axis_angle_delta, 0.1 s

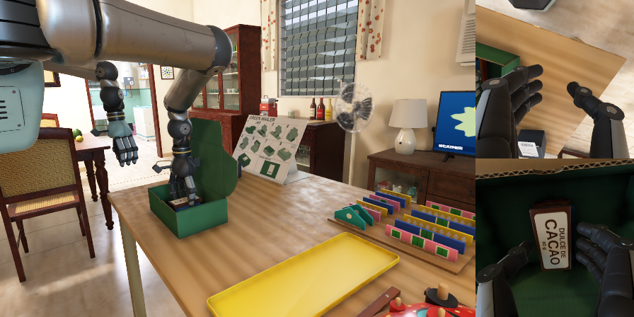R 509 23 65, -1 0 -100, 24 97 0, 60, tips 0 -40 145, 23 38 146, 0 38 147, -23 38 146. L 446 287 169, 1 -9 -100, 1 100 -9, 34, tips 0 26 145, 23 -25 147, 0 -25 147, -23 -25 147. Base. Camera -7 -674 411, 72 64 -25, 66 -75 -4

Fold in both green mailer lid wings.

right position: 0.0 -0.1 3.0; rotation: -0.03 0.05 1.00 0.2; gripper: 6.0; thumb: 0.0 0.0 0.0; index: 0.0 0.0 0.0; middle: 0.0 0.0 0.0; ring: 0.0 0.0 0.0
left position: 0.0 0.0 0.0; rotation: 0.62 0.78 0.02 0.1; gripper: 3.3; thumb: 0.0 0.0 0.0; index: 0.0 0.0 0.0; middle: 0.0 0.1 0.0; ring: 0.0 0.1 0.0
base: 0.0 0.0 0.0
